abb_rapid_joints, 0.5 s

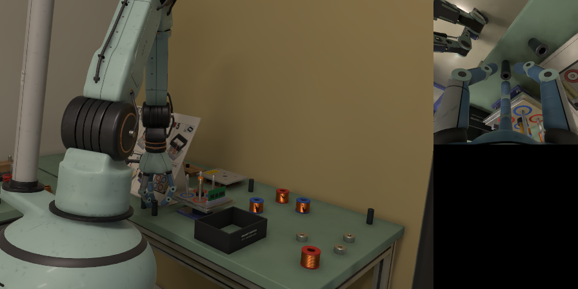R joints -32 21 139 -19 13 40, 251 173 45, 1 1 -100, 98 18 1, 32, tips 0 -24 147, 21 12 146, -21 12 147. Torso joints 268. Base. Camera -478 -728 472, 72 66 -22, 68 -73 5
MoveAbsJ [-31.8,21.3,138.6,-18.9,13.3,39.7], vmax, fine, tool0;
g_MoveTo 32.1;
Set_thumb [0.0,-23.8,146.7];
Set_index [20.9,12.0,146.3];
Set_middle [-20.9,12.2,146.5];
Set_torso [267.9];
Set_base [0.0,0.0,0.0];

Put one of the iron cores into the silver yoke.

MoveAbsJ [-31.9,21.5,138.6,-19.4,13.0,40.2], vmax, fine, tool0;
g_MoveTo 22.2;
Set_thumb [0.0,-18.8,146.7];
Set_index [16.9,10.0,146.3];
Set_middle [-16.5,9.0,146.5];
Set_base [0.0,0.1,0.0];
